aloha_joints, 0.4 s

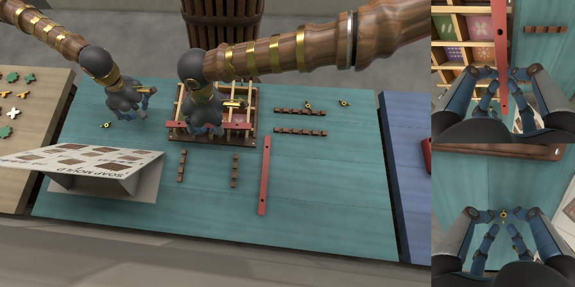R joints 72 70 -124 127 53 -77 106, 444 -275 868, 0 0 -100, 76 -65 0, 31, tips 0 -25 179, 25 -1 178, 0 26 179, -25 0 179. L joints 25 89 -118 116 75 -66 -40, 513 17 947, 0 0 -100, 70 71 0, 25, tips 0 23 177, 22 -5 176, 3 -22 176, -21 3 176. Torso joints 462. Base. Camera 804 115 1604, -32 -9 -94, -11 99 -6
[0.433, 1.545, -2.055, 2.031, 1.315, -1.149, -0.690, 0.13, 0.000, 0.023, 0.177, 0.022, -0.005, 0.176, 0.003, -0.022, 0.176, -0.021, 0.003, 0.176, 1.250, 1.225, -2.158, 2.209, 0.929, -1.348, 1.851, 0.16, 0.000, -0.025, 0.179, 0.025, -0.001, 0.178, 0.000, 0.026, 0.179, -0.025, 0.000, 0.179, 0.462, 0.000, 0.000, 0.000]

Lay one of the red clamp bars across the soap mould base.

[0.437, 1.547, -2.055, 2.032, 1.315, -1.148, -0.694, 0.05, 0.002, 0.009, 0.170, 0.005, 0.012, 0.167, -0.011, -0.007, 0.167, -0.006, -0.012, 0.167, 1.245, 1.223, -2.156, 2.208, 0.929, -1.351, 1.855, 0.16, 0.000, -0.025, 0.179, 0.025, 0.000, 0.178, 0.000, 0.026, 0.179, -0.025, 0.000, 0.178, 0.462, 0.000, 0.000, 0.000]
